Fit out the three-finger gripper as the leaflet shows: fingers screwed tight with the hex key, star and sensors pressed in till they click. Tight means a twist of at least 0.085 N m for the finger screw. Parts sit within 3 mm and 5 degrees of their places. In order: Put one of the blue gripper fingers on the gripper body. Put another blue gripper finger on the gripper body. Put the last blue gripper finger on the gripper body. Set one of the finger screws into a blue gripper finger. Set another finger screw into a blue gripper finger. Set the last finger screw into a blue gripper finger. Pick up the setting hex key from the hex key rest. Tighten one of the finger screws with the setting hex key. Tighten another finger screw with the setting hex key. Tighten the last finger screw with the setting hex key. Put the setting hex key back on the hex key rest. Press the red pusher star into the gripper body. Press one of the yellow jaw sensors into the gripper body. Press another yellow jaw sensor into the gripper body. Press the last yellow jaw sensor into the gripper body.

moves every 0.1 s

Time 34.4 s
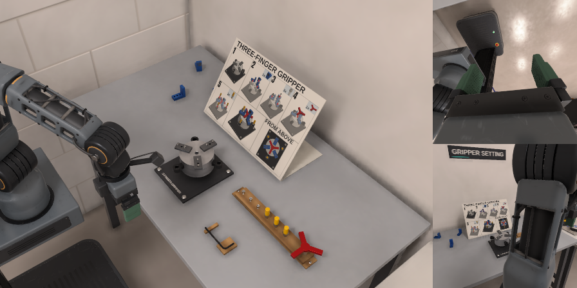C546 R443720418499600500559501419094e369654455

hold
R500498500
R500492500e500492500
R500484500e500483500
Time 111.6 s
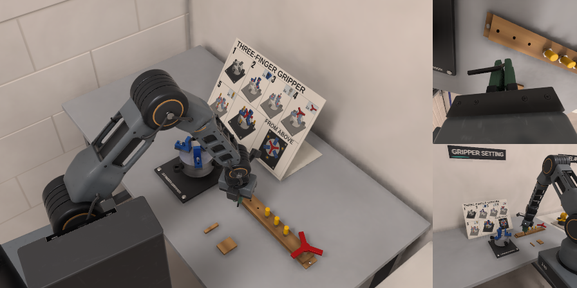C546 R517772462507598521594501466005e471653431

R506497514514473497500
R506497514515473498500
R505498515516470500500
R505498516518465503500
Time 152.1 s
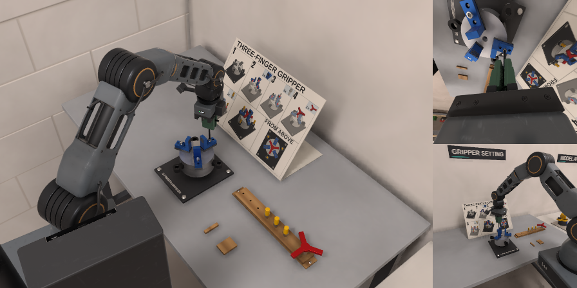C546 R495746509499600500541501591005e453652451

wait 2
R499501500
R499499500
hold
R500499500500497501500
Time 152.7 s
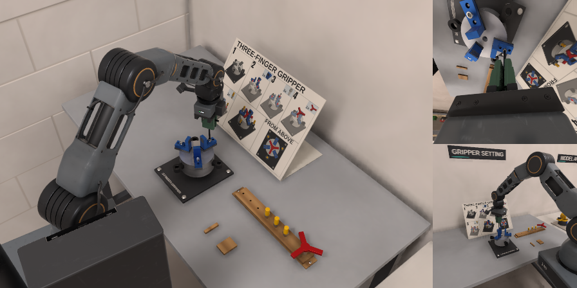C546 R495745509500600500541501591005e453652451

R500499500500483501500
R500499500500470500500
R499500500501477500500
hold
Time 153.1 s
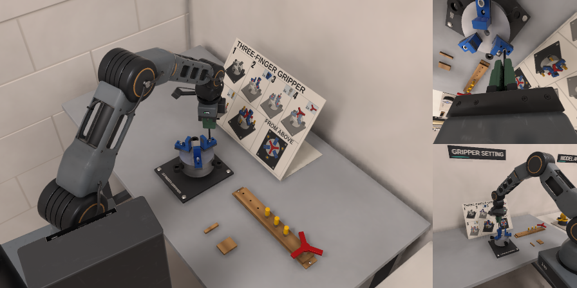C546 R495745509499600500511500599005e453652451

R500502500
R500503500
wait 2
R499501500
R499499500
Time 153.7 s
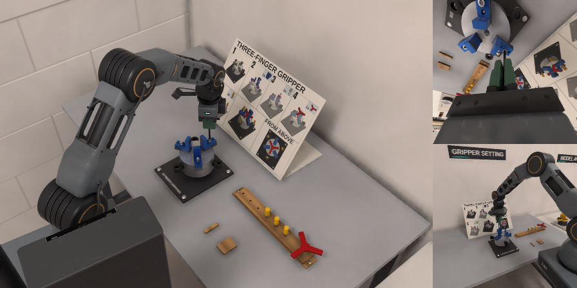C546 R495746509499600500511500599005e453652450

hold
R499499500500502500500
R500499500500513500500
R500499500499524501500
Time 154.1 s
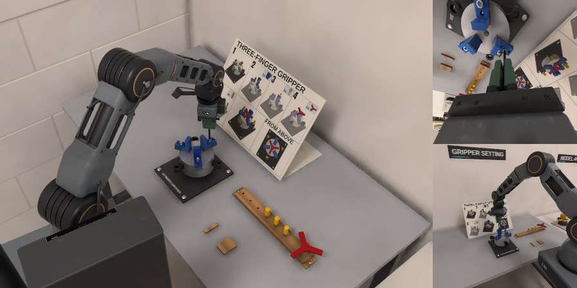C546 R495745509500600500515500599005e453652450

R500500500500530501500
R499500500500529501500
R499500500500518500500
hold
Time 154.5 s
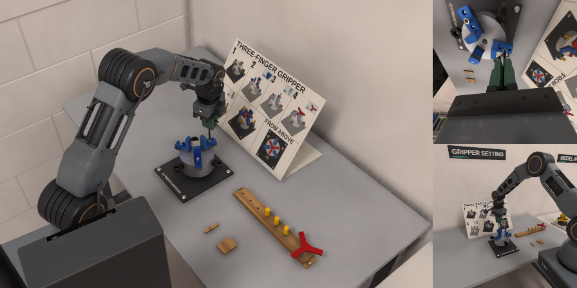C546 R495745509499600500553500585005e453652450

R500502500
R500503500500500501500
hold
hold
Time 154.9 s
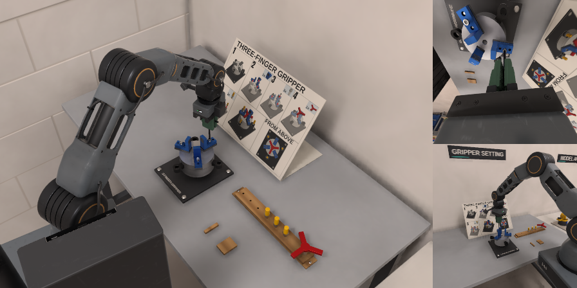C546 R495746509499600500555501583005e453652451

R499501500
R499499500
hold
R500499500500502500500
R500499500500511500500
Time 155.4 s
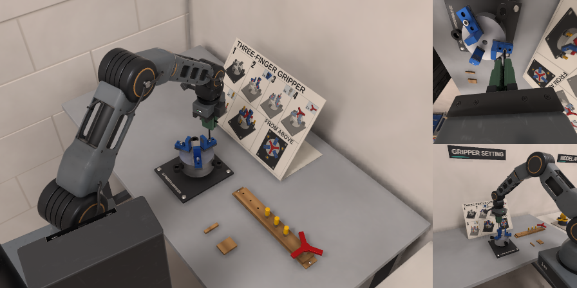C546 R495745509499600500556501583005e453652451

R500499500500522501500
R500499500500527501500
R499499500500526500500
R499500500500516500500
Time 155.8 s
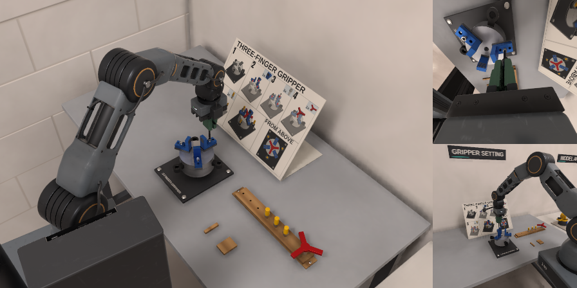C546 R495745509499600500583501555005e453652451

hold
R500501500
R500502500
R499503500500500500500
hold
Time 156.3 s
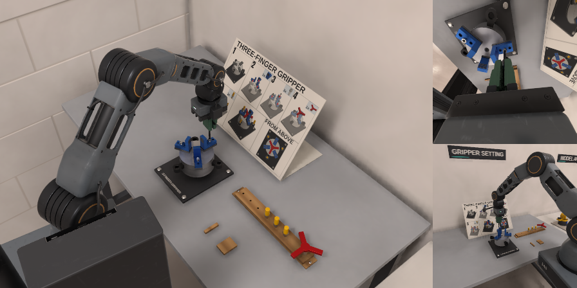C546 R495746509499600500584501554005e453652451

hold
R500501500
R500499500
hold
R500499500500498500500
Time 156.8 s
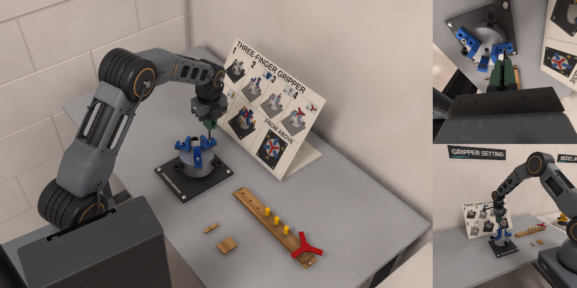C546 R495746509499600500584501554005e453652451

R500499500500486500500
R500499500500475500500
R500500500500481500500
hold
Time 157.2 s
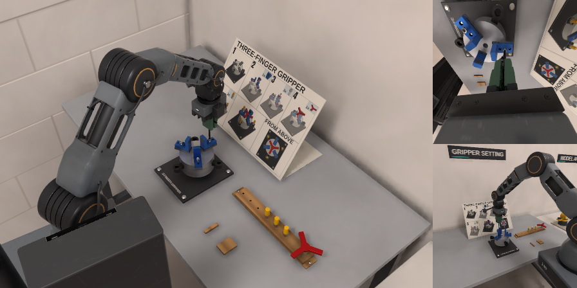C546 R495745509499600500568501573005e453652451

R499502500500499500500
R499503500
hold
hold
R500501500
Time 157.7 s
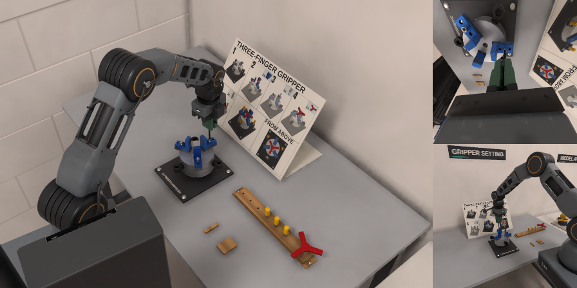C546 R495746509499600500568501574005e453652451

R500499500
hold
hold
R499499500500506500500
R499500500500510500500
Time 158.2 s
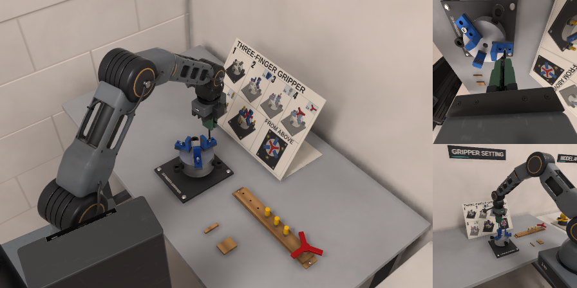C546 R495745509499600500570501571005e453652451

R500500500500508500500
hold
R500501500
R500503500
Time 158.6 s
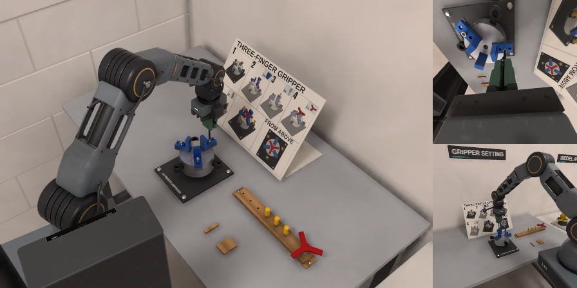C546 R495746509499600500575501566005e453652451

hold
hold
R500501500500495500500
R499500500500488500500
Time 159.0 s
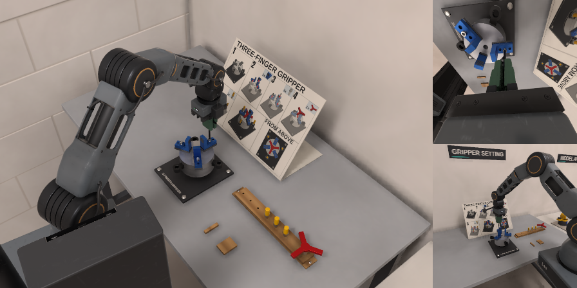C546 R495746509499600500573501568005e453652451

R499499500500479500500
R500499500500471500500
R500499500500467500500
R500499500500466500500
